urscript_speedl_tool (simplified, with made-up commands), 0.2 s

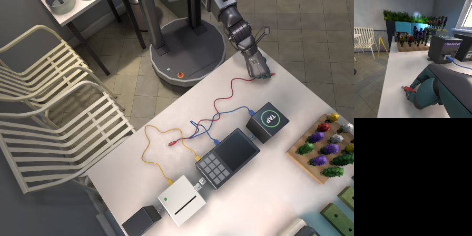R 303 894 505, 54 84 6, 12 0 -99, 0, tips 18 41 121, 16 62 122, 7 32 71, -8 29 64, -17 31 57. Base. Camera 906, -10 94 33, 99 10 0

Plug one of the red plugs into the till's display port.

speedl(in_tool([0.000, 0.000, 0.000, 0.00, 0.00, 0.00]), a=5)
rq_move(255)
set_thumb([0.000, 0.000, 0.000])
set_index([0.000, 0.000, 0.000])
set_middle([0.000, 0.000, 0.000])
set_ring([0.000, 0.000, 0.000])
set_little([0.000, 0.000, 0.000])
set_base([0.000, 0.000, 0.00])
